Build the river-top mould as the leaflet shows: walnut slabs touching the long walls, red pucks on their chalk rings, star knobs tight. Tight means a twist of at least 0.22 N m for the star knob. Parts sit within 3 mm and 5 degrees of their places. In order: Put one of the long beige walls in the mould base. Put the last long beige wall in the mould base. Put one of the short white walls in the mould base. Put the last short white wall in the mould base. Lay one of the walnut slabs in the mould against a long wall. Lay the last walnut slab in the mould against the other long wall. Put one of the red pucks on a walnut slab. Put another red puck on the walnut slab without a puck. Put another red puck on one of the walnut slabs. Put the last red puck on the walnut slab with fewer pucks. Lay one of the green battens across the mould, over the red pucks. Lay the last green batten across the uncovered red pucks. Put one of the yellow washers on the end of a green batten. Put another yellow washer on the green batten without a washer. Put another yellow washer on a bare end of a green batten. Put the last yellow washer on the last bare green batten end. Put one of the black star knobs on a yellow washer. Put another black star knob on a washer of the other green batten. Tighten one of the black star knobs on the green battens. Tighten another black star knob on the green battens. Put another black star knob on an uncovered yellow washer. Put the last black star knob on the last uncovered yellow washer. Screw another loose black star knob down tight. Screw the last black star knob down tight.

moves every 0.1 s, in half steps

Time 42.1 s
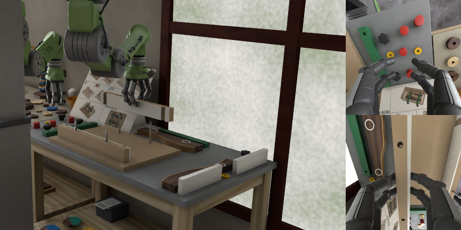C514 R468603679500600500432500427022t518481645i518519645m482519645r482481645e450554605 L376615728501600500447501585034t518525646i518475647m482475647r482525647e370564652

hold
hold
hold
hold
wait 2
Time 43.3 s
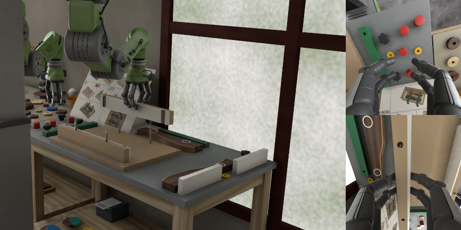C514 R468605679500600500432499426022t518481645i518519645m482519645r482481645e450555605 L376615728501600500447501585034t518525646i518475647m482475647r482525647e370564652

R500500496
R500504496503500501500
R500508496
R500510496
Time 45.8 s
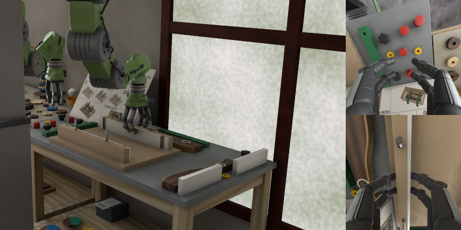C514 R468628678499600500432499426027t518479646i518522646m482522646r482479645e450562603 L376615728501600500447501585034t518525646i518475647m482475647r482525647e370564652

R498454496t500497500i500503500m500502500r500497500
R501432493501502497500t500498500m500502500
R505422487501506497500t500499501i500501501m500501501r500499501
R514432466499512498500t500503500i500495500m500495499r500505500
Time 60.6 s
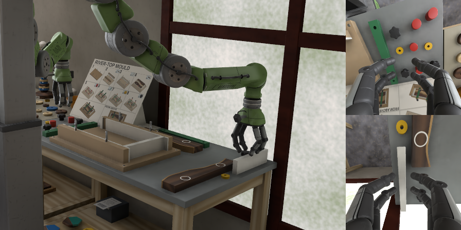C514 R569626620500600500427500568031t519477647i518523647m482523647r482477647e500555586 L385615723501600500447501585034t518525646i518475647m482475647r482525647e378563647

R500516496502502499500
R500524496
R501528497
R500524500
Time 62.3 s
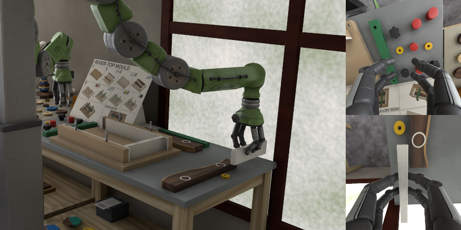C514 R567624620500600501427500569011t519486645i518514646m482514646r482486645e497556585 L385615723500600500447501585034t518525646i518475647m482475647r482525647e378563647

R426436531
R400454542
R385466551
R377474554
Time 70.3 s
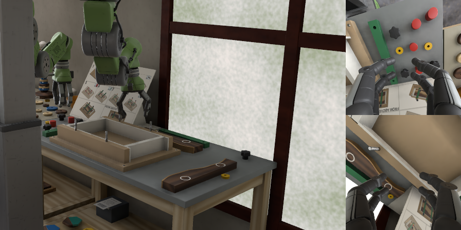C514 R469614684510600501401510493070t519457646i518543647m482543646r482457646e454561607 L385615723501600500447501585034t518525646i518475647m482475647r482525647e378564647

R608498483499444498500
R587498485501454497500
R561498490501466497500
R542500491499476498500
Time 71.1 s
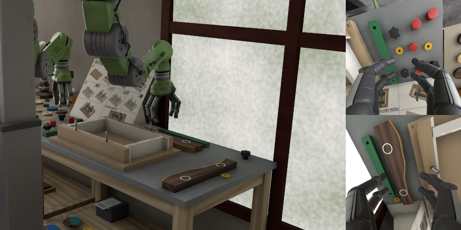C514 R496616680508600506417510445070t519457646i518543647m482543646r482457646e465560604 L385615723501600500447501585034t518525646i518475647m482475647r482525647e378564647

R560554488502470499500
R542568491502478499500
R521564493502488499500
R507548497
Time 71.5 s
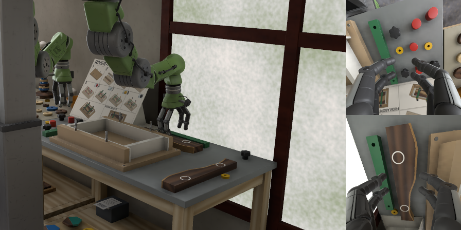C514 R506628679507600507428510432070t519457646i518543647m482543646r482457646e469561604 L385615723501600500447501585034t518525646i518475647m482475647r482525647e378564647

R499526498
hold
hold
L501498497
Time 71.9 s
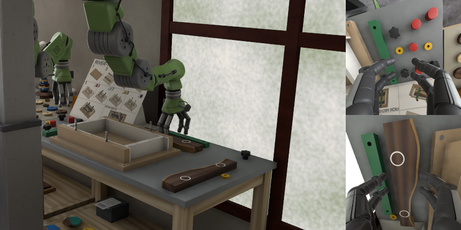C514 R506632679507599508428510432070t519457646i518543647m482543646r482457646e469561604 L385615723501600500447501585034t518525646i518475647m482475647r482525647e378564647

hold
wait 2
R500498496
hold
hold
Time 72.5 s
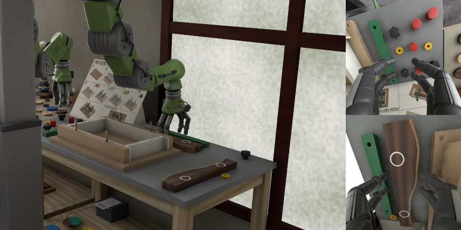C514 R506632679507599508428510432070t519457646i518543647m482543646r482457646e469561604 L385615723501600500447501585034t518525646i518475647m482475647r482525647e378564647

hold
R499506498500498500500
R500514500
R499522498
R499524498
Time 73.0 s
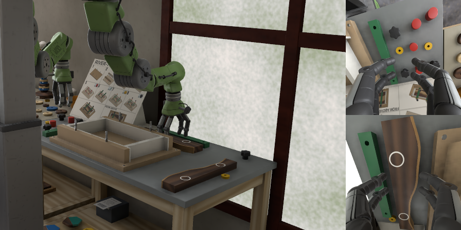C514 R506634679507599508428510431070t519457646i518543647m482543646r482457646e469561604 L385615723501600500447501585034t518525646i518475647m482475647r482525647e378564647

R499520498
R500514500t500503500i500497499m500497500r500503500
R502508499t500509500i500492499m500491500r500509500
R501504497t500512500i500488500m500488500r500512500
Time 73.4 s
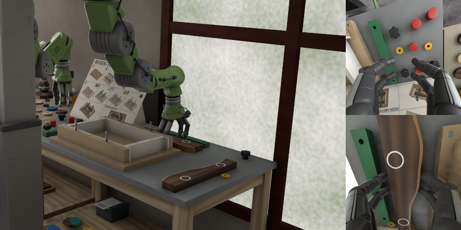C514 R506638679507599508428510431065t519460646i518541646m482540646r482460646e469561605 L385615723501600500447501585034t518525646i518475647m482475647r482525647e378564647

R501502497t500512500i500501500m500488500r500512500
Rt500504500i500493500m500494500r500505500
R498502496t500515497i500475496m500478495r500520496
Rt500525493i500459489m500462488r500534489
R500498496t500529491i500457486m500459485r500539486
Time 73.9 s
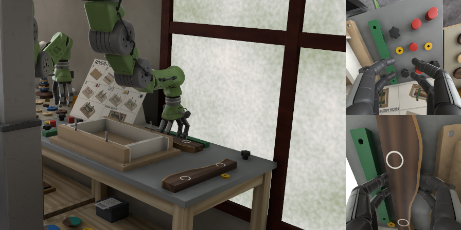C514 R506638679507599508428510431060t519463647i518539647m482535646r482465647e469561605 L385615723501600500447501585034t518525646i518475647m482475647r482525647e378564647

R502484495
R503464492
R507436491
R507416486
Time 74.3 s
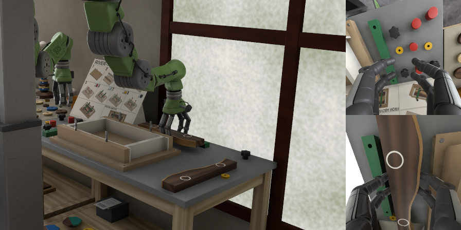C514 R507630678507599508428511431059t519464647i518539647m482535646r482466647e469562603 L385615723501600500447501585034t518525646i518475647m482475647r482525647e378564647

R501404478
R491404469
R478420459
R468438455500500500500
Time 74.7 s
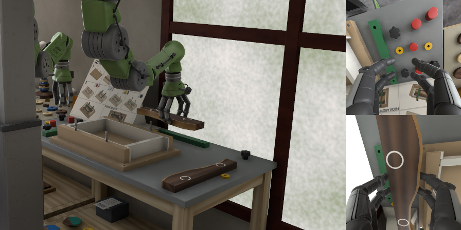C514 R504612671507599508428511431059t519464647i518539647m482535646r482466647e467562598 L385615723501600500447501585034t518525646i518475647m482475647r482525647e378564647

R467460458
R472474464
R475484471
R475488476
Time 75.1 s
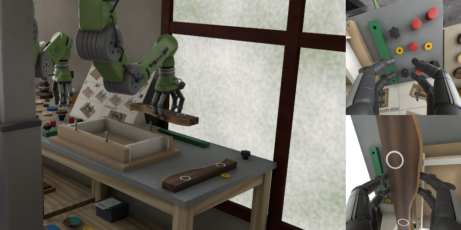C514 R498608665508599508428511431059t519464647i518539647m482535646r482466647e463564591 L385615723501600500447501585034t518525646i518475647m482475647r482525647e378564647

R462486472
R446480469
R417476474
R397474483
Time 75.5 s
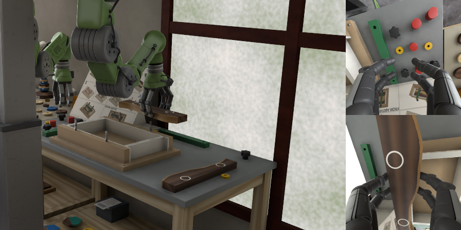C514 R485604660508599508428511431059t519464647i518539647m482535646r482466647e458565585 L385615723501600500447501585034t518525646i518475647m482475647r482525647e378564647

R386482492
R388494497
R405516501
R426538501
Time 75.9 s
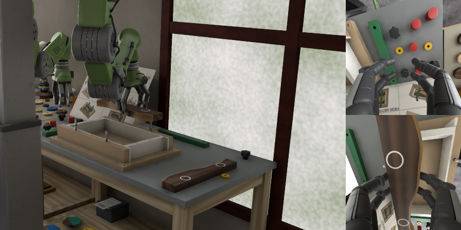C514 R464605660508599508428511431059t519464647i518539647m482535646r482466647e452566582 L385615723501600500447501585034t518525646i518475647m482475647r482525647e378564647

R452556499
R471564497
R486554497
R495540498
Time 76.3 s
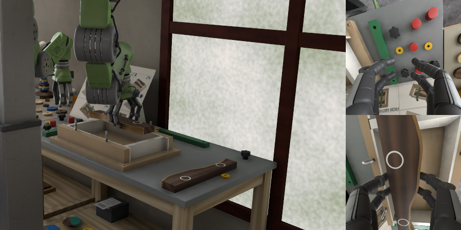C514 R459617660508599507428511431059t519464647i518539647m482535646r482466647e450570580 L385615723501600500447501585034t518525646i518475647m482475647r482525647e378564647

R499520498
hold
hold
hold
R501498497500500500500
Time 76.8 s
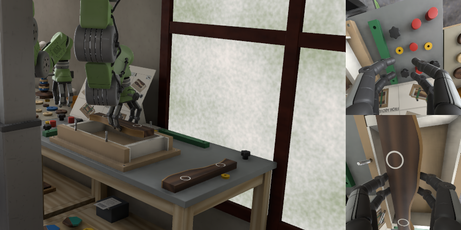C514 R459619660507599508428511431059t519464647i518539647m482535646r482466647e450571579 L385615723501600500447501585034t518525646i518475647m482475647r482525647e378564647

R501500497497500499500
R501506497
R499510498
R497508499
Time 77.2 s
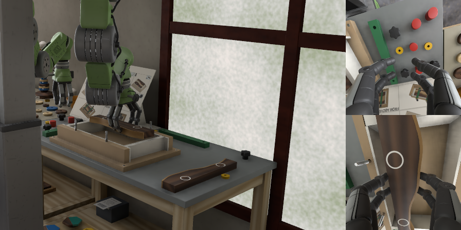C514 R459621660508599506428510431059t519464647i518539647m482535646r482466647e450571580 L385615723501600500447501585034t518525646i518475647m482475647r482525647e378564647

R496502500
R496502500503498501500
R499506498503500503500
R501510497503500503500
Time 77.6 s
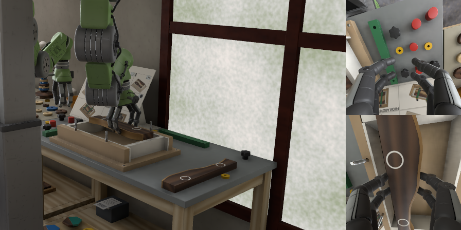C514 R458622660507599507428510431059t519464647i518539647m482535646r482466647e450571579 L385615723501600500447501585034t518525646i518475647m482475647r482525647e378564647

R503510497
R500506496
hold
hold
hold
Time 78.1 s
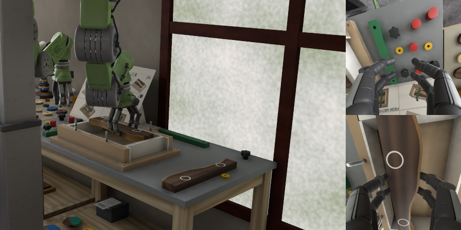C514 R459624660507599508428510431059t519464647i518539647m482535646r482466647e450572578 L385615723501600500447501585034t518525646i518475647m482475647r482525647e378564647

R501510497
R501524497
R501536497
R500536500500502500500
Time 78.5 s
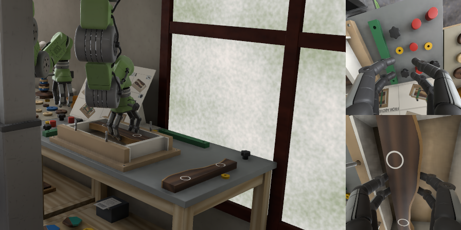C514 R459629660507599508428510431059t519464647i518539647m482535646r482466647e450572578 L385615723501600500447501585034t518525646i518475647m482475647r482525647e378564647

R499530498
R501522497t500522494i500467491m500469491r500530491
R501510497501498502500t500508499i500488499m500489499r500511499
Rt500499500i500501500m500501500r500499500
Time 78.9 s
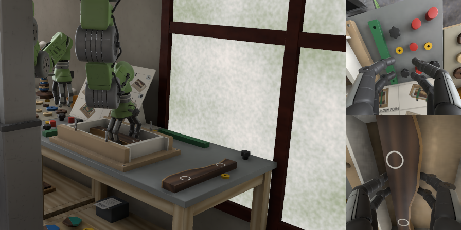C514 R459633660506600507428509431061t519463647i518540647m482536647r482465647e450573578 L385615723501600500447501585034t518525646i518475647m482475647r482525647e378564647

R498500496500500500500t500499500i500501500m500501500r500499500
R500498496501502497500
R501492493510508487500t500499500i500501500m500500499r500500499
R504486490520512476500t500497500i500503500m500503500r500497500
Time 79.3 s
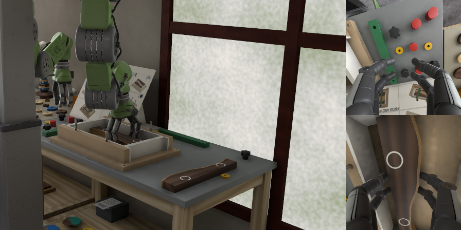C514 R459633660512599511427516434066t519460647i518542647m482539647r482463647e450573577 L385615723501600500447501585034t518525646i518475647m482475647r482525647e378564647

R502484490530510468500t500493500i500507500m500508500r500490500
R500482494531504465500i500505500m500508500r500491500
R499486498529502466500t500497500i500502500m500505500r500495500
R502488506523500473500i500498500m500501500
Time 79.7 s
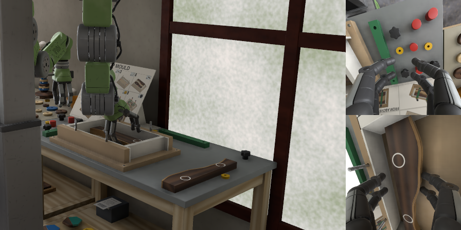C514 R460629660535589529432546443077t519454647i518547647m482547647r482455647e449575566 L385615723501600500447501585034t518525646i518475647m482475647r482525647e378564647

R509494511516500482500i500498500m500499500
R517496519m500498500
R517498521503500497500i500497500
R517498519
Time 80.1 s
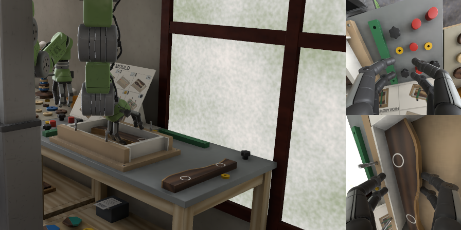C514 R463629664540585534435552445075t519455647i518546647m482547647r482455647e449575566 L385615723501600500447501585034t518525646i518475647m482475647r482525647e378564647

R514498512m500497500
R509498507
hold
hold
Ri500497500
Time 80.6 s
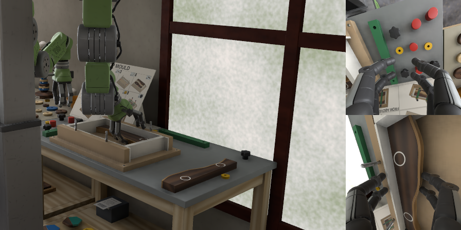C514 R464629665540585534435552445076t519455647i518546647m482545647r482455647e448575567 L385615723501600500447501585034t518525646i518475647m482475647r482525647e378564647

hold
Ri500496500
R500500500
hold
R498498501i500496500
R498498501
Ri500495500
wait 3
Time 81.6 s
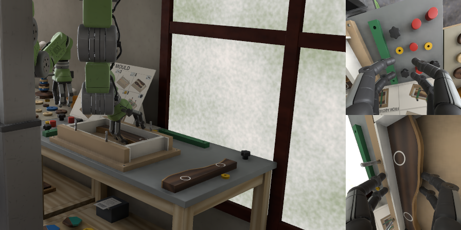C514 R464629666540585534435552445076t519455647i518546646m482545647r482455647e448575568 L385615723501600500447501585034t518525646i518475647m482475647r482525647e378564647

R499500503i500495500
hold
R499498503i500494500
hold
hold
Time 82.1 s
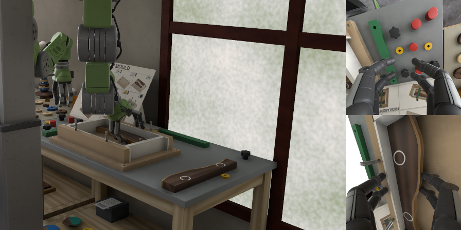C514 R464629666540585534435552445075t519455647i518546646m482545647r482455647e448575568 L385615723501600500447501585034t518525646i518475647m482475647r482525647e378564647

hold
R497478497501500502500
R496458495496500506500
R500442496481500521500i500494500
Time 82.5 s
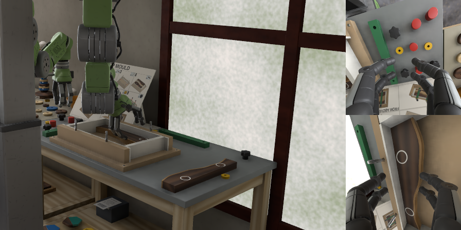C514 R463623666537587532433549444071t519455647i518542646m482544647r482455647e448575569 L385615723501600500447501585034t518525646i518475647m482475647r482525647e378564647

R507438497462498540500i500498500m500501500
R521434498451492553500i500503500
R536436493447486555500i500504500
R559446486458476544500
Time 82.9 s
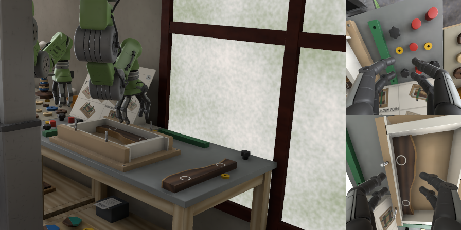C514 R468611664504600502428504430073t519454647i518543646m482545647r482455647e452568586 L385615723501600500447501585034t518525646i518475647m482475647r482525647e378564647

R579462477469464530500i500502500
R600480464482454514500
R612492453493446503500
R618496440497440499500
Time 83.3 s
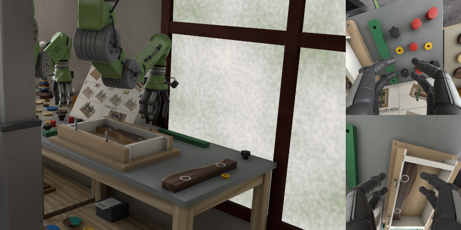C514 R488608657496599491456490411074t519454647i518544646m482545647r482455647e461560592 L385615723501600500447501585034t518525646i518475647m482475647r482525647e378564647

R614498430499438498500
R605498419499436498500
R593500407499436498500
R581500392499436498500
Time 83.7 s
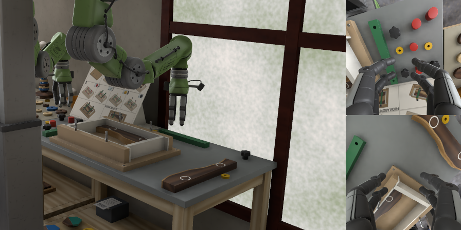C514 R509608640500599490498490401074t519454647i518544646m482545647r482455647e465558585 L385615723501600500447501585034t518525646i518475647m482475647r482525647e378564647

R568500383499438498500
R552500376499440498500
R540502373499444498500
R530508370499446498500
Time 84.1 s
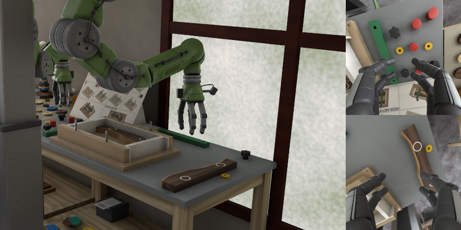C514 R520608615504600492538491408074t519454647i518545646m482545647r482455647e461558571 L385615723501600500447501585034t518525646i518475647m482475647r482525647e378564647

R524520373499450498500
R519544390497458499500
R515566411497466499500
R510580442499476498500
